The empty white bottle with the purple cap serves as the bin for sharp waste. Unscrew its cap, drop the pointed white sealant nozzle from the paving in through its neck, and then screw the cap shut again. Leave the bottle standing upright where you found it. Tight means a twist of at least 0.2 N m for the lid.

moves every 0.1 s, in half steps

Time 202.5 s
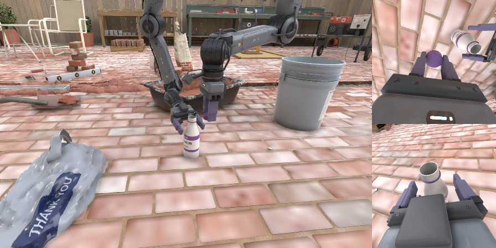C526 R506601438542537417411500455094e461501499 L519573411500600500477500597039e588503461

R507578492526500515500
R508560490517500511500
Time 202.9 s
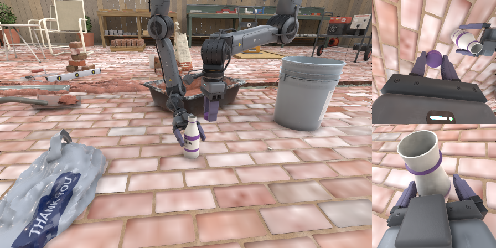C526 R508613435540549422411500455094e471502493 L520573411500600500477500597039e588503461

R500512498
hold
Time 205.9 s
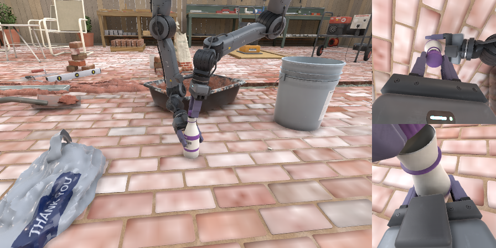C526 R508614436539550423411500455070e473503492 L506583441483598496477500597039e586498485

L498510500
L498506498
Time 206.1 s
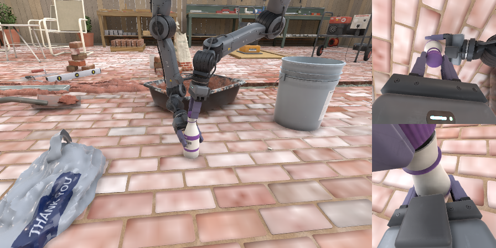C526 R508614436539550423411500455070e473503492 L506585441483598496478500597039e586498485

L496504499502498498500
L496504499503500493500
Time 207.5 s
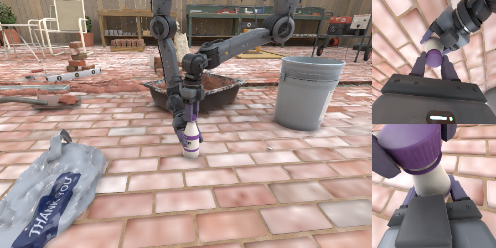C526 R508614435539550423411500455070e474503492 L505587440500600500561500579039e586502465

L500504500500600500500
L500504502500598500500e516504462
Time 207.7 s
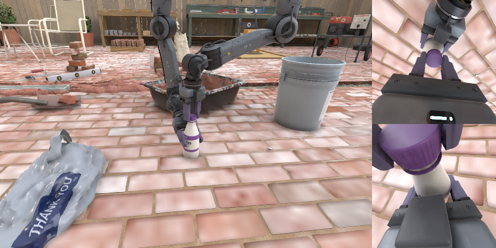C526 R508614435539550423411500455070e474503492 L505587440500600500586500552039e588502461

L500504502500598500500
L502504500500600500500
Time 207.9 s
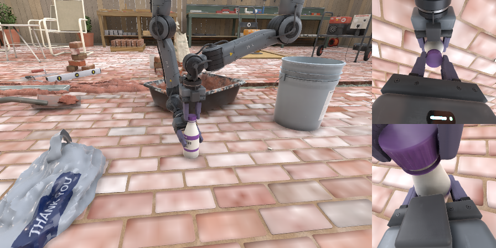C526 R508614436539550423411500455070e473503492 L505587440500600500599499517039e589503457

R502500500 L500504500500600502500
L500504502500598502500
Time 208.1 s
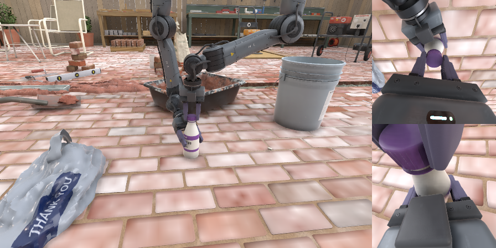C526 R508614435539550423411500455070e473503492 L505587440501600501598500480039e589503454

L500504502498598502500
L500504502498600502500
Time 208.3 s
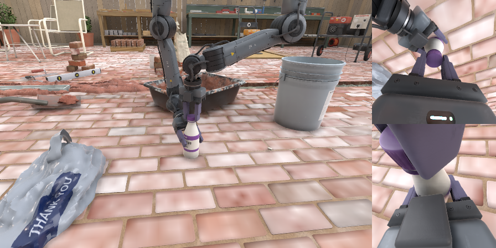C526 R508614435539550422411499455070e473503492 L505587440500600500584500446039e589502450

L500504502500600502500e490492453
L500504502500598502500
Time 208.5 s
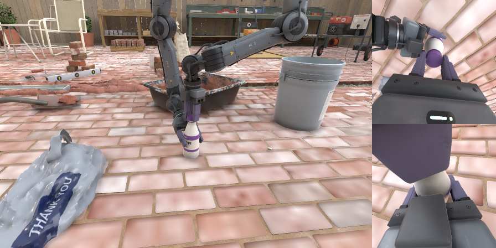C526 R508614435539550423411500455070e474503492 L505588440500600500558500419039e588501445

L500504502500598502500
L500504502500600500500
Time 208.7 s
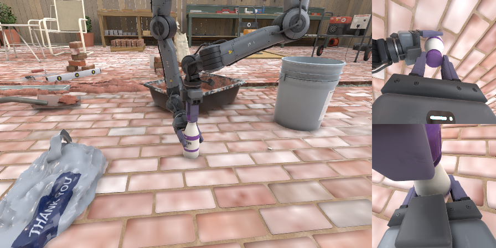C526 R508614435539550423411500455070e474503492 L505588440500600500525500403039e586500440

L500504502500600500500
L500504502500598502500
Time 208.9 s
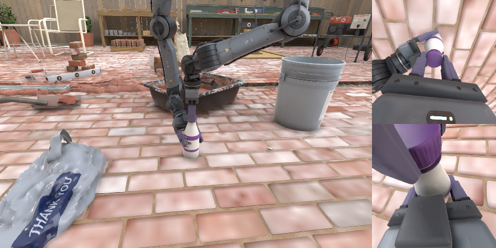C526 R508614435539550423411500455070e474503492 L505588440501600500487500401039e583499435

L502504502500598502500
L500504502500600502500e469472445
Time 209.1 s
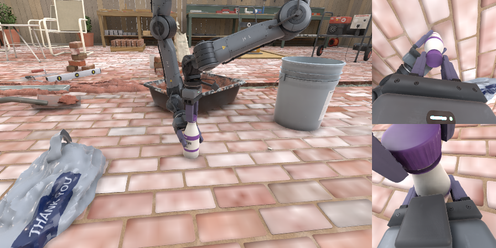C526 R508614435539550423411500455070e474503492 L505588440500600500452500412039e581496430

L500504502500598500500
L500504502500590500500
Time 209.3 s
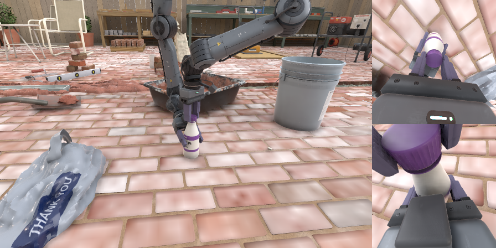C526 R508614435539550423411500455070e474502492 L505588440500600500424500435039e577493424

L502504502500578500500
L502504502500564502500
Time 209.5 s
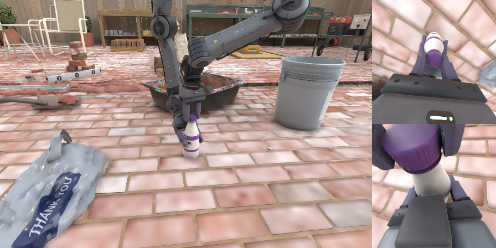C526 R508614435539550422411500455070e475502492 L505588440500600500410500457039e574491421

L502504502500554502500
L500504502500542500500
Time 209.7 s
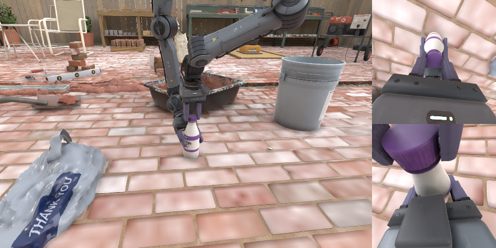C526 R508614435538550422410500456070e475502492 L505588440500600500404500474039e573489418

L500504502500532500500
L500504502500522500500
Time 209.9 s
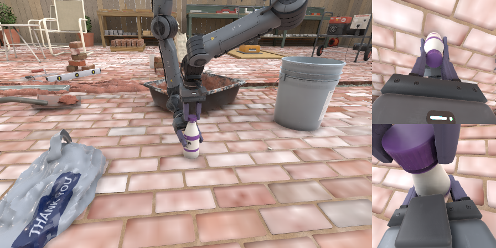C526 R508614435539550422410500456070e475502492 L505588440500600500401500483039e571488417

hold
hold
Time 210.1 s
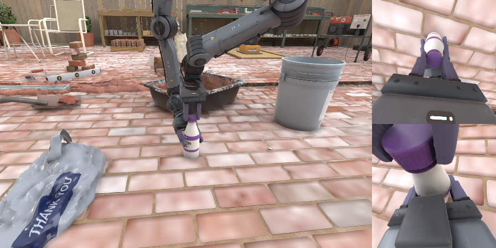C526 R508614435538550422410500456069e475502492 L505588440500600500401500484039e571488417

L500500500500500500500
hold
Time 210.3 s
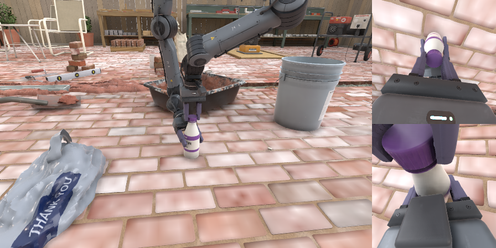C526 R508614435539550422411500455069e475502492 L506588440500600500401500484039e571488417

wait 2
L500500500500500500500
hold
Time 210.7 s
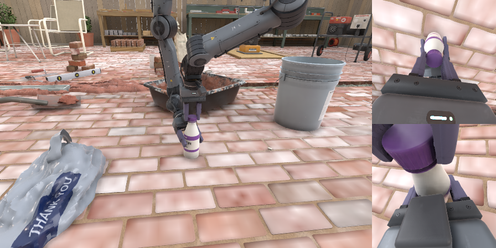C526 R508614435539550423411500455069e474502492 L505588440500600500401500483039e571488417

hold
hold
R500500500500498500525 L500500500500500500527
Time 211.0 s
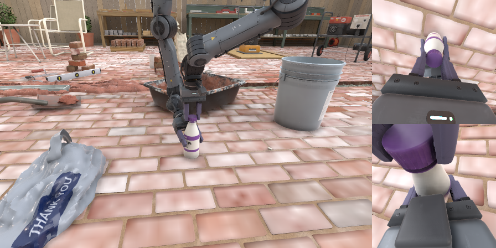C526 R508614435539550423411500455069e474502492 L506588440500600500401500483039e571488417

hold
hold
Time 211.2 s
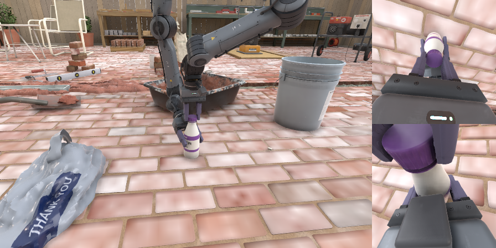C526 R508614435540550423411500455069e474502492 L505588440500600500401500483041e572488417

hold
L500500500
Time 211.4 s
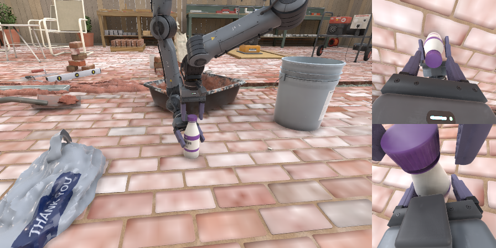C526 R508614435540550423411500454092e474502492 L505588440500600500401500483066e571488417

hold
hold
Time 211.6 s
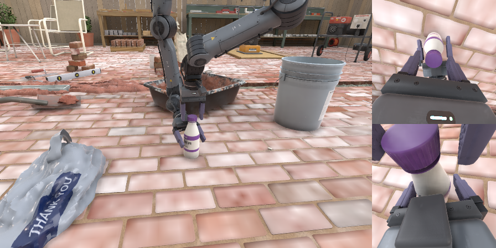C526 R508614435540550423411500454094e474502492 L505588440500600500401500483066e571488417

R496498509 L500496500500502500500
R491492523 L500488502500506500500
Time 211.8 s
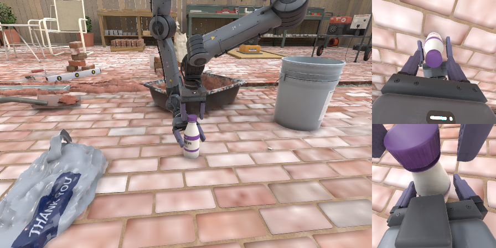C526 R508614437540550423411500454094e473502492 L506587440500600500401500484066e571488417

R480486541 L498474502
R469482556500500502500 L497462503
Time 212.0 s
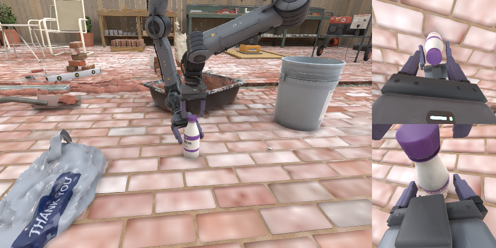C526 R505612442540550423411500454094e468502496 L506584440500600500401500486066e572487416

R467476563502500502500 L497450503502500502500
R470470560505500503500 L498442502
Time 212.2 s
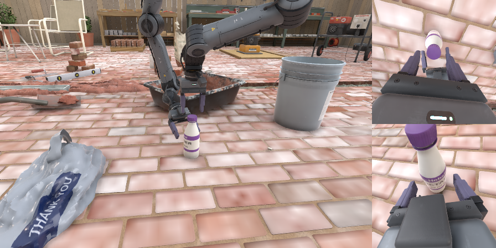C526 R501609449539551424411500454094e460500500 L505578441499600501401499486066e573487415

R474462551509500504500 L500436498
R479454542514500507500 L501436496e490486484
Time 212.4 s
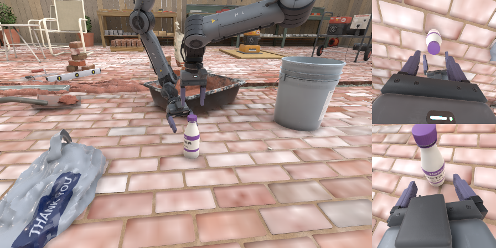C526 R499605455538556426411500454094e449496503 L506570441499600501401499486066e574486413

R482458531514500507500 L499446496e482476475
R488468519509500504500 L498462498e478474474
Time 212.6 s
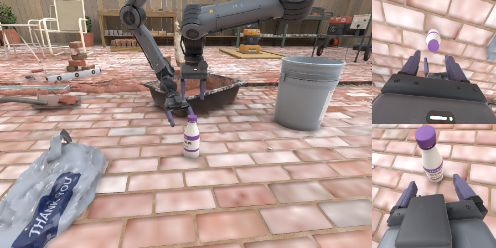C526 R496600457536560429411500455094e439492505 L505565440499600501401499486066e572484411

R498482511504500501500 L502480502e484482485
R505494505
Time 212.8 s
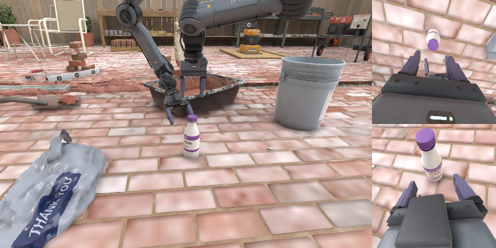C526 R496599458536562430411500455094e436490505 L505563440499600501401499486066e571482409

hold
R504500499500500500500
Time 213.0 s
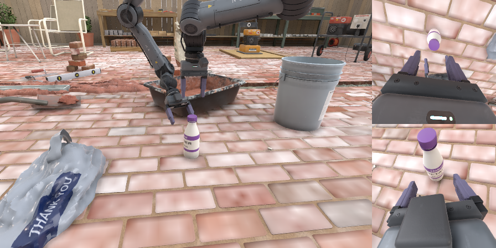C526 R497599459536561430411500455094e436490505 L506563441500600501401500486066e571482408

hold
hold
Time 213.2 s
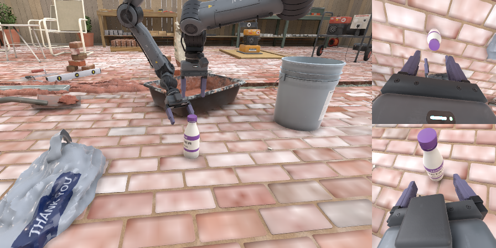C526 R497599458536562430411500455094e436490505 L506563441500600501401500486066e571482409

hold
R500500500 L500500500
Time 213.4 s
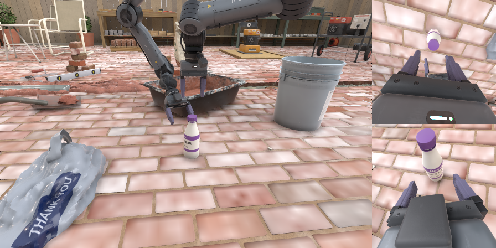C526 R496599458536562430411500455094e436490505 L505563440500600501401500486066e571482408

R500500502 L500500500
hold
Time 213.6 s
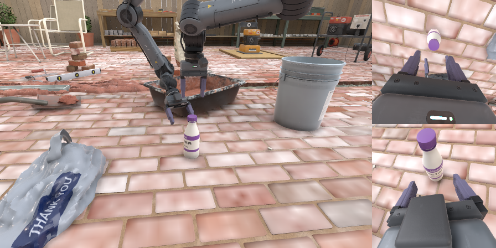C526 R497599459536562430411500455094e436490505 L505563441500600501401500486066e570482409

R498500500
hold
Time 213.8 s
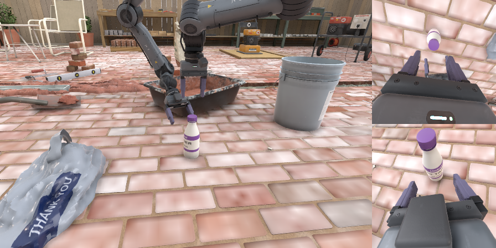C526 R496599459536562430411500455094e436490505 L505563441500600501401500486066e570482409

hold
L500500500
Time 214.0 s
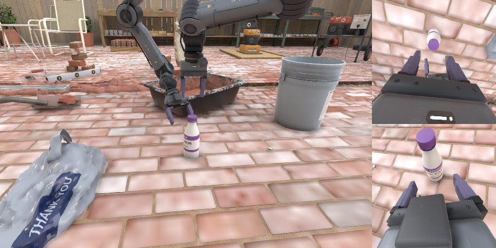C526 R496599458536562430411500455094e436490505 L505563440500600501401500486066e570482409

hold
hold
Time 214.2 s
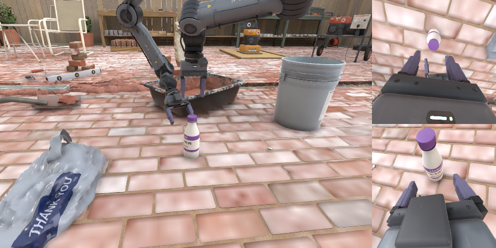C526 R496599458536562430411500455094e436490505 L505563440500600501401500486066e570482409

hold
hold
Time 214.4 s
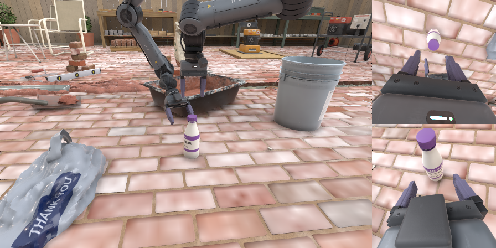C526 R496599458536562430411500455094e436490505 L505563440500600501401500486066e570482409

hold
hold
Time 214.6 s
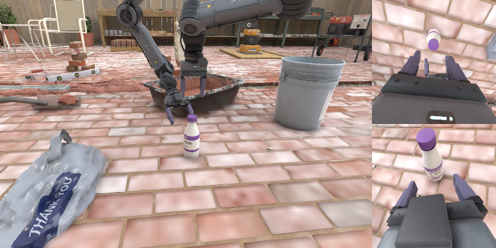C526 R496599458536562430411500455094e436490505 L505563440500600501401500486066e570482409

done
